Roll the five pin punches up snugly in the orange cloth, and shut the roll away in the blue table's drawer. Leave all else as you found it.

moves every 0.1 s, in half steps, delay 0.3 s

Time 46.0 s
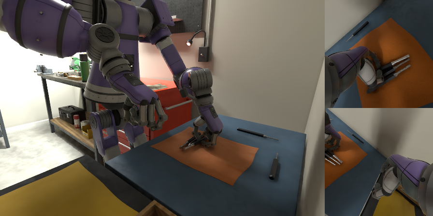C516 R489539349500600499584499446026t516518607i516576607m506543575r490540566e399467343 L535570392473594522427465559001t518466607i523445609m506455563r490457556e527525471

R565518507 L500490500t499513500i494482499m500500508r500504507
R583522507500502500500e594518480 L502480500t498515500i497480499m500500506r500502507
R604526509500502500500e615520484 L502468500t500510500i498486500m500500505r500501505
R612526509500504500500e619524494 L503460504500500498500i498495500
R615528513e619528504 L512452518497502496500i499500500
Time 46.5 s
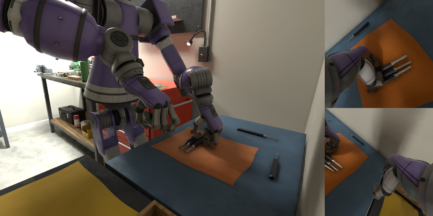C516 R499542350500600500584500445026t516518607i516576607m506543575r490540566e407469341 L535568392473594522427465559015t516475607i518433608m506456570r490460562e527525471

R615530513500502498500e615528513 L527452539495504495500
R615528511498504498500 L544452564492508489500
R617528510 L559454586489510486500
R617528512500504498500 L565458597487512484500
R617530512 L565458599485512485500
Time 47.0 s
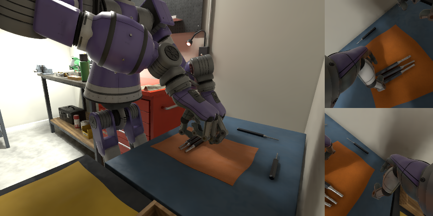C516 R528549352500600500582500443026t516518607i516576607m506543575r490540566e438476340 L539557397476595519427469561026t517482607i516425607m506456574r490460566e531523475

R617530510498502498500e607520564 L565458599485512487500
R612528509498502498500 L565458595487510486500
R602524509498504498500 L559462588487510488500e514440618
R589524508 L551466579487508488500e508436609
R562516503500502498500 L538476555490506492500
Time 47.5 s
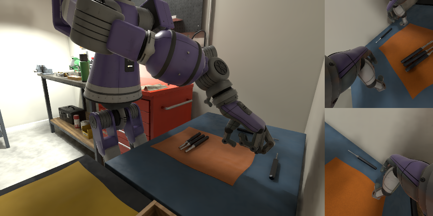C516 R558557355500600500581500441026t516518607i516576607m506543575r490540566e466482352 L556546422491599508431488571026t517482607i516425607m506456574r490460566e538518504

R541510502 L524484536495504495500
R520506498 L511492516
L503498505
hold
hold
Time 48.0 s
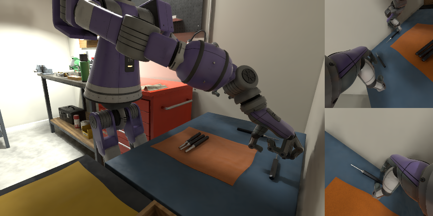C516 R576561357500600500579500439026t516518607i516576607m506543575r490540566e485487370 L567539437500600500435499576026t517482607i516425607m506456574r490460566e540505528

Rt500497500i500503500
Rt499492508i499508509
Rt499488514i499513517
Rt498485516i499515516
Rt500488510i500508508
Rt502493504i500505502
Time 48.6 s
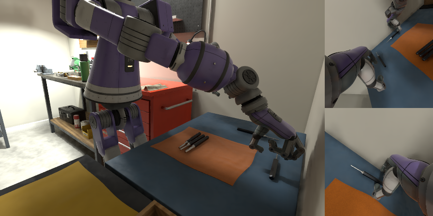C516 R576561357500600500579499439031t516515609i516579610m506543575r490540566e485487371 L567539437499600501435499576026t517482607i516425607m506456574r490460566e540504529

Rt500497501
hold
R500500500500500502500
R497500505506498507500
R494500511509498512500
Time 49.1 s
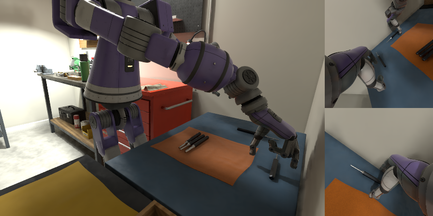C516 R576561357500600500579499439056t516499625i515596626m506543575r490540566e485487371 L567539437499600501435499576026t517482607i516425607m506456574r490460566e540504529

R492504512511498514500
R494508511511498514500
R493518508
R495522505
R488516509
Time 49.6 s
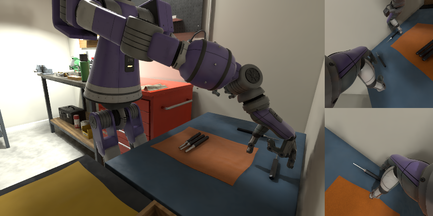C516 R575562359493600505580508440057t515498625i515596626m506543575r490540566e487487373 L567539437499600501435499576026t517482607i516425607m506456574r490460566e540504529

R480506514500500500500
R477502515
R479500515
R486500509
hold
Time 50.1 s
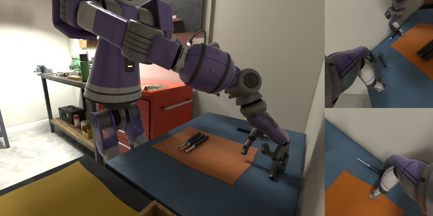C516 R572565361490599508580513441057t515498625i515596626m506543575r490540566e486488373 L567539437499600500435499576026t517482607i516425607m506456574r490460566e540504529

hold
hold
R504488499t500504500i500501500
R509478494498500498500t500507498e506482499
R519478484494500493500t500510492
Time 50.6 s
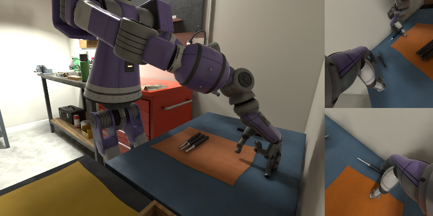C516 R569565363489599508580513441057t515498625i515596626m506543575r490540566e483488369 L567539437499600501435499576026t517482607i516425607m506456574r490460566e540504529

R526488478491500486500t500511486i500501500
R524498479489500484500t501510484
R521498481489500488500t500506491
R512498489494500493500t499501501i500493501m500500499r500500499
Rt499499501i500498500r500499500
